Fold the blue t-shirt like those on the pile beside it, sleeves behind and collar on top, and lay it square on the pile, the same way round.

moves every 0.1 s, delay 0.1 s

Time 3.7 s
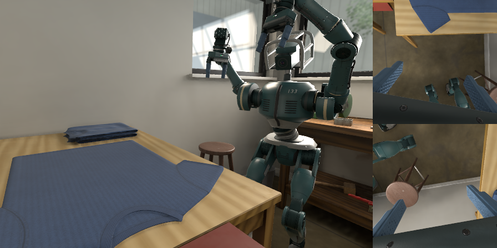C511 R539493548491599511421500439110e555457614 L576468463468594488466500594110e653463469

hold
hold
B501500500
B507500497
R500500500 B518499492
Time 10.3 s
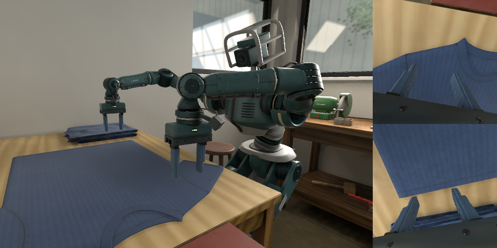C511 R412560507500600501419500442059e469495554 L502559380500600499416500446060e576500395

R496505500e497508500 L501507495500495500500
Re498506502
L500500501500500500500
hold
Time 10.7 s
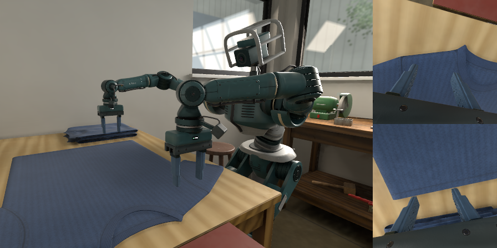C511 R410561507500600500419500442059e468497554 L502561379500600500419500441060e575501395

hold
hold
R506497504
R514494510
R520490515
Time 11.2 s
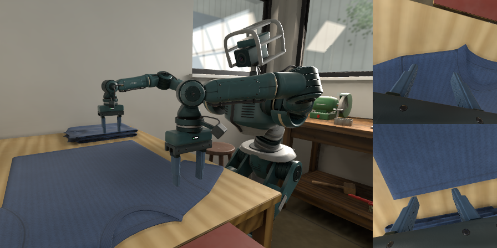C511 R412561508500600500419500442059e469495558 L502561379500600500419500441060e576501395

R524489517
R527487519500500499500
R530486522
R532485523
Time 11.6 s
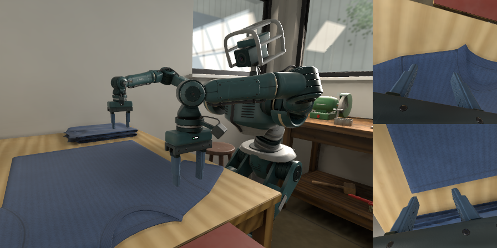C511 R423555515500600500419500442059e474488573 L502561379500600500419500441060e576501395

R534485525
R535484525
R535483526
R535483526
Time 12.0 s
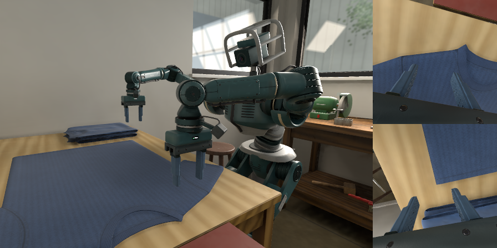C511 R437549526500600499419499441059e481486590 L502561379500600500419500441060e576501395

R535484525e517510535
R533485524e515514532
R531486523
R528487521
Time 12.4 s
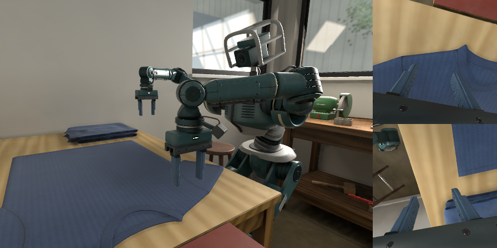C511 R452542536500600499419499441059e488492604 L502561379500600500419500441060e576501395

R525488519
R522490517
R519492514
R511495508
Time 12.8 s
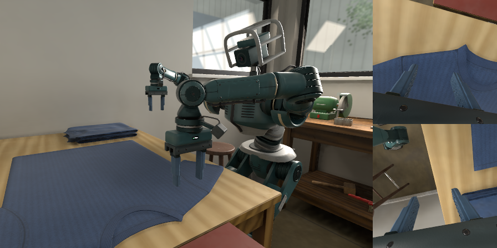C511 R462537544500600499419499441059e492499612 L502561379500600500419500441060e576501395

hold
hold
hold
hold
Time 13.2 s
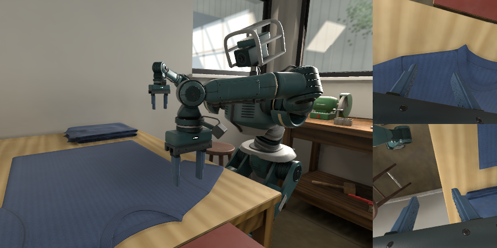C511 R464536545500600500419500442059e492499612 L502561379500600500419500441060e576501395

hold
R499500502
R498500503499501500500
R497501504499502500500
R497501506499503499500e503503504
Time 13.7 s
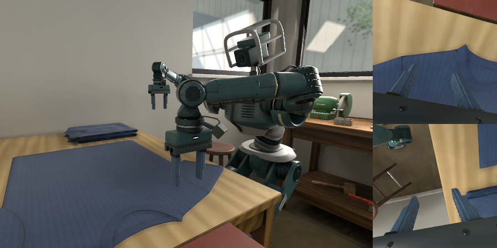C511 R463536546500600499418500442059e493500613 L502561379500600500419500441060e576501395

R496501507498503499500e504503504
R495502507497504499500e505506506
R495503508497504499500e504509506
R495503509497505499500e504510506
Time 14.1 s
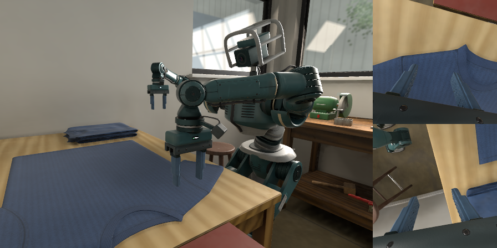C511 R462537549502600496415499447059e495503615 L502561379500600500419500441060e576501395

R494504509497505498500e504510506
R494506508497505498500e503511505
R494507507496504498500e503512505
R494508506495504498500e502514504
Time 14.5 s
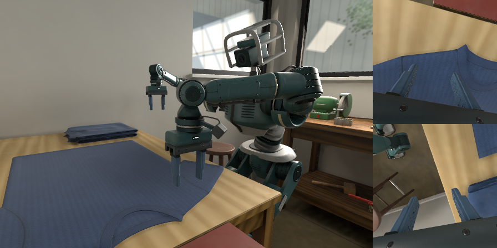C511 R459539552504600491412499453059e496508618 L502561379500600500419500441060e576501395

R494509504495504497500e500517503
R494510502496503496500e498516501
R494510500496502497500e497516501
R494510498496501497500e496516498
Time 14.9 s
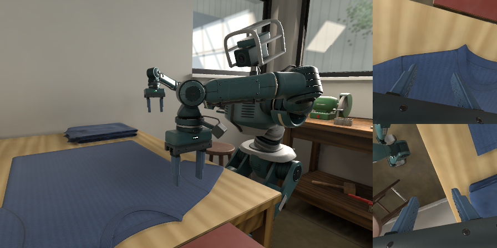C511 R456543554508598483410500457059e496515619 L502561379500600500419500441060e576501395

R494510494495501497500e494516496
R494511492496500496500e492516494 Le500500501
R494510489497499497500e490515493
R493508485497497498500e487513490
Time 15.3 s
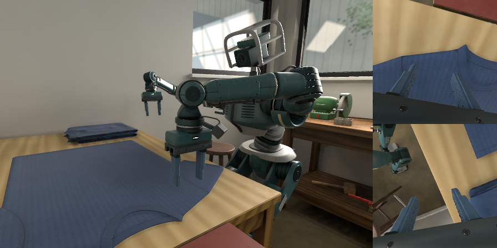C511 R454547551512597477409502458059e492522616 L502561379500600500419500441060e576501395

R494508484498497498500e487510489
R494505483499497498500e486506488
R494504482500496499500e486503487
R494502481500495500500e486500486
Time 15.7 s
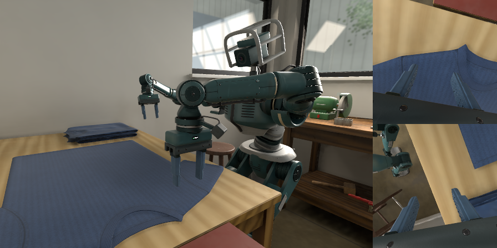C511 R451550544517595475411503454059e486525610 L502561379500600500419500441060e576501395

R494500482501496501500e486498485
R494499482502496502500e486497484
R494497483503496502500e487494485
R494495485503496502500e488490486
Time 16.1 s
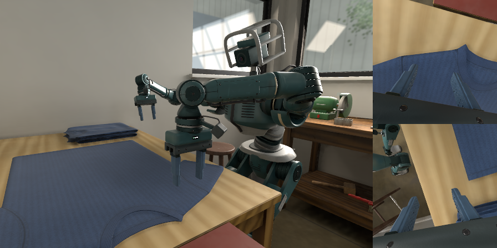C511 R449550536517596479415503448059e481523604 L502561379500600500419500441060e576501395

R494494486504496503500e489488486
R493493488504496504500e491487486 Le500498501
R493492490504497504500e493486488
R493491492505498504500e494486489
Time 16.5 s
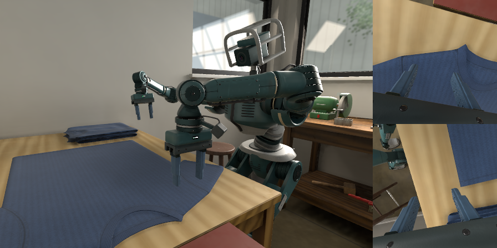C511 R446548531513598485418503443059e476518598 L502562379500600500419500441060e575500395

R493491493505498505500e494484488
R494491495505499505500e497484492
R494491497504499504500e498485493
R494491498504500504500e498486493
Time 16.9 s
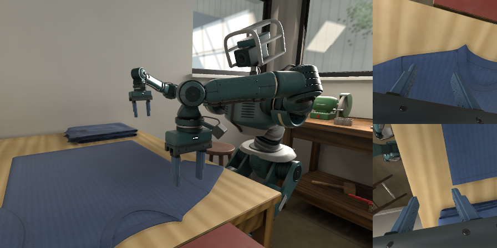C511 R443544528507599493419502442059e475511594 L502561379500600500419500441060e575500395

R495492498504500504500e499487494
R496492499503500503500e499491495
R496493500503500503500e499492495
R497495501e500492497
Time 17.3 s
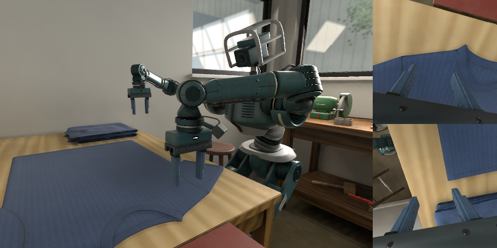C511 R441540527502600498419500441059e474507591 L502561379500600500419500441060e575500395

R498497501501500502500e501495500
R499498500e500497499
R499499500
hold
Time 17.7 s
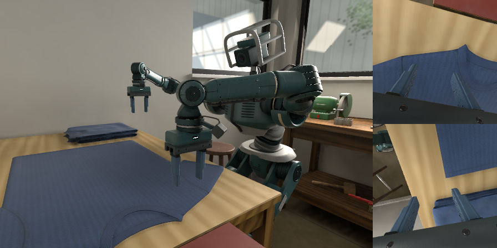C511 R440539528500600500419500441059e474505591 L502561379500600500419500441060e575500395

hold
R491504494 L500502500
R482507487 L500504500
R475510482 L500506500
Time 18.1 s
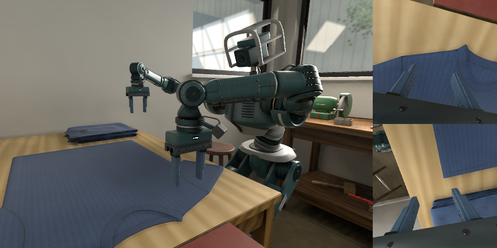C511 R438540526500600500419500441059e474505590 L502562379500600500419500441060e575500395

R473512480 L501507500
R471516480 L501507500
R471518480 L500508500
R472521480 L500508500
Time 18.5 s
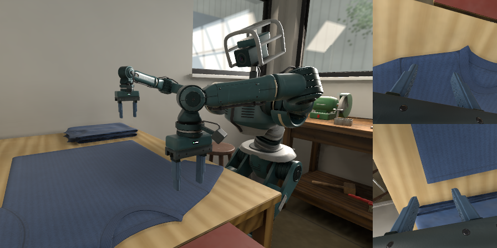C511 R424547517500600500419500441059e469506576 L502565379500600500419500441060e575502395

R474523481 L500509500
R477525484 L501509500
R480527487 L501509500
R484528489 L501508501
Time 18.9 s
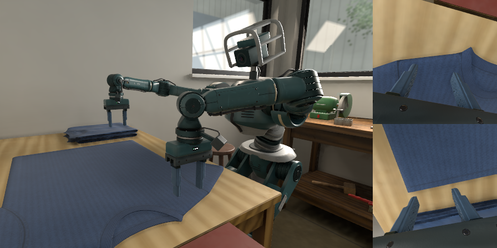C511 R414557510500600500419500441059e466510564 L502569379500600500419500441060e576503394

R488527492 L500508501
R491526494501500500500 L500507500
R494525496 L500506500
R497522498 L500506501
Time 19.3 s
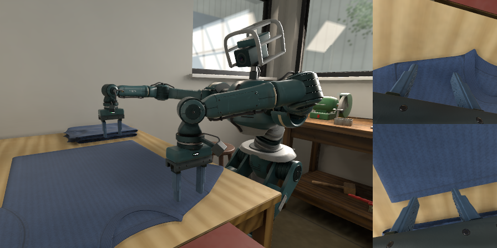C511 R410569507501600501419501441059e465515557 L502572379500600500419500441060e575505394

R499518499 L501505501
R499511500
hold
R500500500
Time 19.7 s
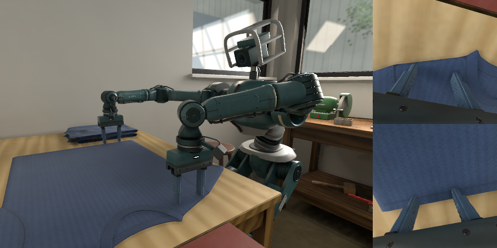C511 R410574507500600501419501441059e465517557 L503573379500600500419500441060e576505394

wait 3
R500501500 L500501500
R500502500 L500502500
R500503500 L500503500
R500503500 L500504500
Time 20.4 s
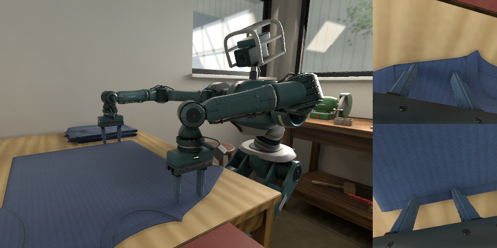C511 R410574507500600501419501441059e465517557 L503574379500600500419500441060e576506394

R500504500 L500504500
R500504500 L500503500
R500503500 L500503500
R500503500 L500504500
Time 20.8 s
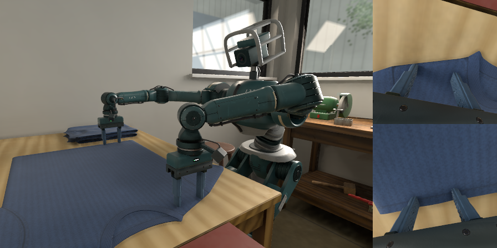C511 R410576507500600501419501441059e465518557 L503575379500600500419500441060e575506394

R500504500 L500504500
hold
L500504500500500499500
hold
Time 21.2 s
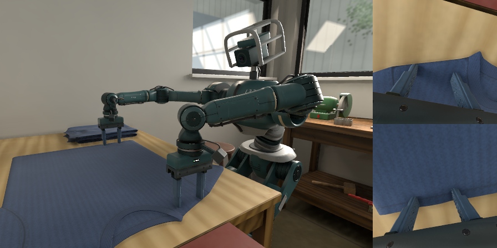C511 R410576507500600500419500441059e465518557 L503575379500600500419500441060e575506394

hold
R500504500
R500504500500500500494 L500504500500500500494
hold
hold
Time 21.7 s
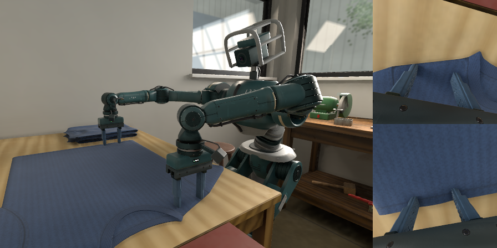C511 R410576507500600500419500441054e465518558 L503575379500600500419500441055e575507394

L500504500500500500497
hold
hold
R500504500500500499494 L500504499500500499496
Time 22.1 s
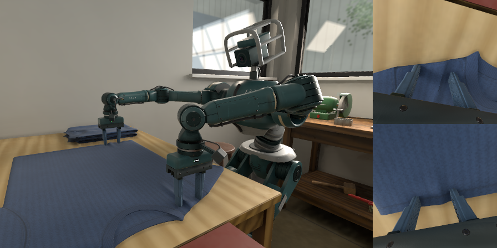C511 R410576507500600500419500441054e465518558 L503575379500600500419500441052e575507394

hold
hold
hold
R500504500501500500494 L500504500500500500494
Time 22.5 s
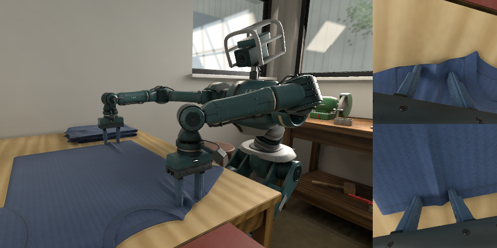C511 R410576507500600500419500441048e465518557 L503575379500600500419500441048e575507394

hold
hold
hold
R500504500500500499494 L500504500500500499494
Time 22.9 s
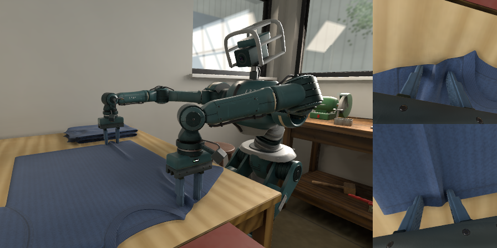C511 R410576506500600500419500442042e465518557 L503575379500600500419500441042e575507394

hold
hold
R500504501500500500500
hold
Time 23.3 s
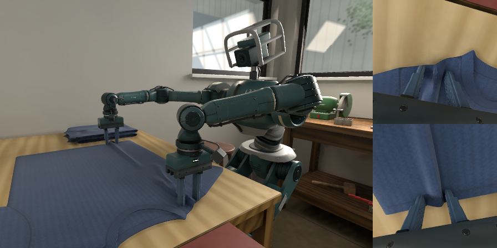C511 R410576506500600500419500442036e465518558 L503575379500600500419500441036e575507394

hold
hold
hold
R500505500
hold
hold
hold
R500504501
L500505500
hold
L501504500
R500505500
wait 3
R500504501
L500505500
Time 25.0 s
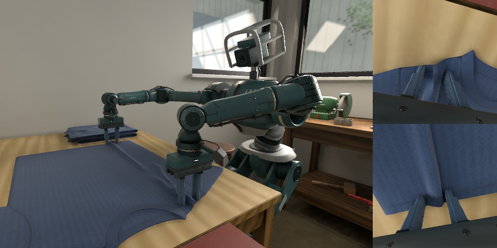C511 R410576506500600500419500442036e465518558 L503575379500600500419500441036e575507394

hold
hold
L501504500
R500505500
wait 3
R500504501 L500505500
hold
hold
L501504500
R500505500
hold
hold
R500504501
L500505500
hold
hold
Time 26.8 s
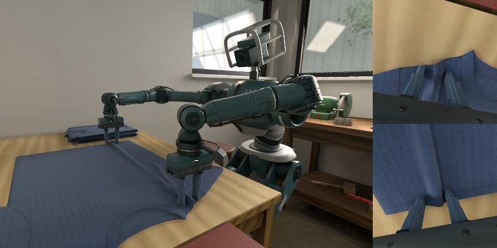C511 R410576506500600500419500442036e465518558 L503575379500600500419500441036e575507394

R500505500 L501504500
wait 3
R500504501
L500505500
hold
hold
L501504500
hold
R500505500501500500494 L500504500500500500494
hold
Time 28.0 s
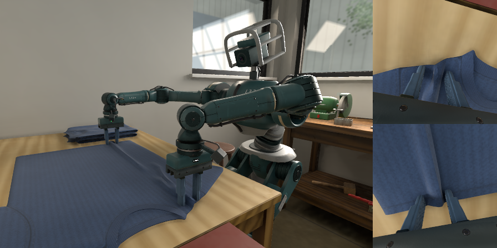C511 R410576506500600500419500442036e465518558 L503575379500600500419500441035e575507394

R500504501
R499504501500500499500
hold
hold
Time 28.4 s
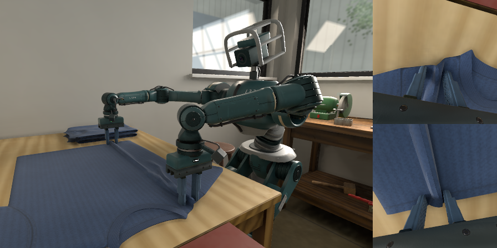C511 R410576506500600500419500442030e465518557 L502575379499600500419500441030e575507394

hold
L501505499
hold
hold
L501504499
R500505501
hold
hold
R500504501
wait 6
L501505500
hold
hold
R500505500 L500504499
hold
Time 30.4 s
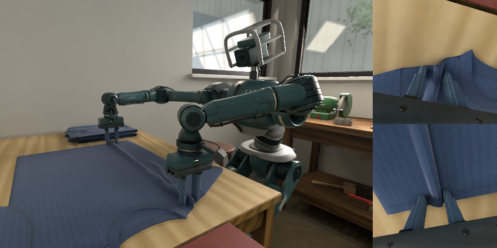C511 R410576506500600500419500442030e465518558 L502575379499600500419500441030e575507394

hold
R500504501
L501505500
hold
hold
L501504499
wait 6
L501505500
hold
hold
R500505500 L501504499
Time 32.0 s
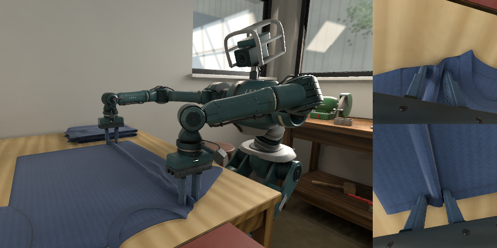C511 R410576506500600500419500442030e465518558 L503575379499600500419500441030e575507394

hold
hold
R500504501
hold
L501505500
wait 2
L501504499
R500505500501500500493 L501504499500500499494
hold
R500504501
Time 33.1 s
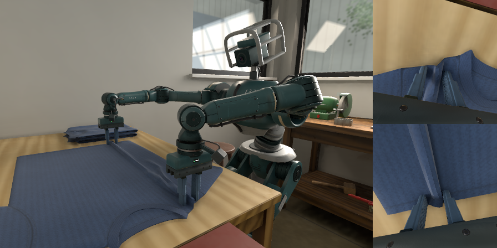C511 R410576506500600500419500442024e465518558 L503575379499600500419500441025e575507394

R499504501500500499500 L500505500500500499497
hold
hold
R500504501500500500494 L501504500500500499496
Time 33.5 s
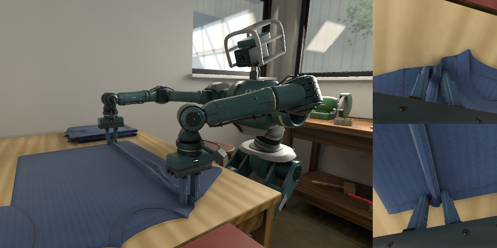C511 R410576506500600500419500442023e465518557 L503575379500600500419500441022e575507394

hold
hold
L500505500
R499505500501500500494 L500505500500501500494
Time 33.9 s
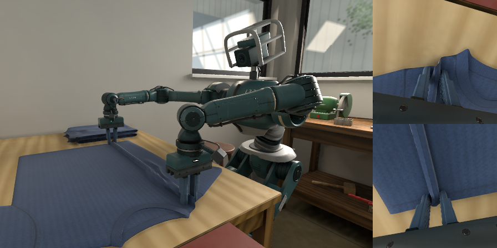C511 R410576507500600500419500442018e465518558 L502575379500600500419500441018e575507394

hold
R500504500 L501504500500500499500
hold
R500504501500500499494 L501505500500500499494
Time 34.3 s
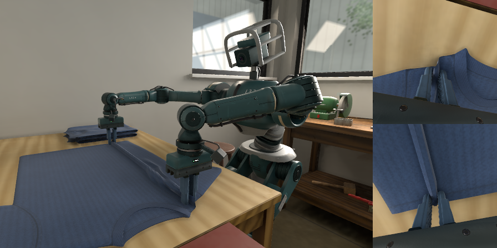C511 R410576506500600500419500442012e465518558 L502575379500600500419500441012e575507394

R500504501500500499494 L501505500500500499494
hold
L501504499
R500505500
L501505500
hold
R500504501
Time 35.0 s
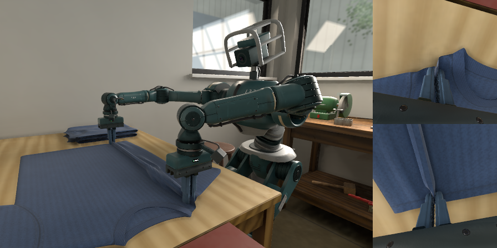C511 R410576506500600500419500442005e465518557 L502575379500600500419500441005e575507394

hold
R500505501 L501504500
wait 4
R500504501 L501505500
hold
hold
R500505500
hold
L501504500
hold
R500504501
L500505500
hold
hold
L501504500
R500505500
hold
hold
R500504501 L501505500
hold
hold
hold
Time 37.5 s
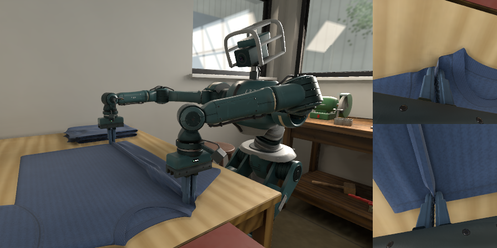C511 R410576506500600500419500442005e465518557 L503575379500600500419500441005e575507394

R500505501
hold
L501504500
hold
hold
R500504501
L501505500
hold
hold
R500505500
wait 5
R500504501 L501504500
hold
hold
R500505501 L501505500
hold
hold
R500499501 L501499500
R500493501 L501493500
R501487501 L501487500
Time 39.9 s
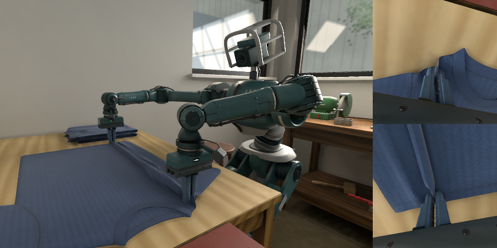C511 R410575507501600500419501442004e465518558 L503574379500600500419500441005e575506394

R501482501 L501482500
R502480501 L502480501
R503478502 L502478502
R504476503 L504476503
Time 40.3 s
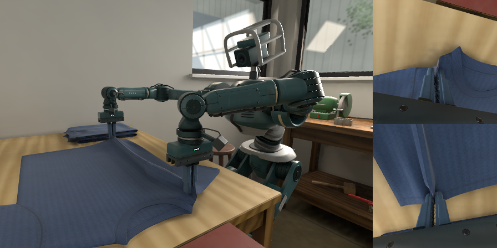C511 R411566507500600500419500442004e465514559 L503566380500600500419500441005e577503394

R505475504 L505475503
R506474505 L507475504
R507474506 L508474505
R509475506500499500500 L508475506
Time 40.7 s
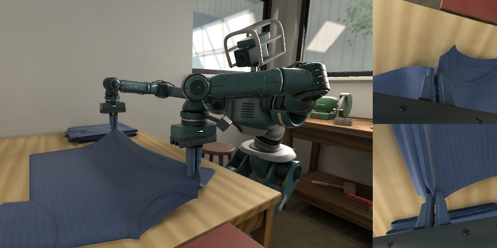C511 R413555509500600500419500442004e466509562 L506555381500600500419500441005e580498394

R509475507 L509475506
R509476508 L510476506
R510478508 L510478506
R510480508 L510480506e509488502
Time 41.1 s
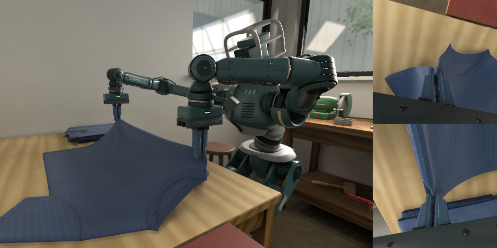C511 R417546512500600500419500441004e467506565 L510546384500600500419500441005e583494394

R509481507 L509482506
R508484506 L509485506
R507487505501500500500 L507487505501500500500
R504493503 L504492503
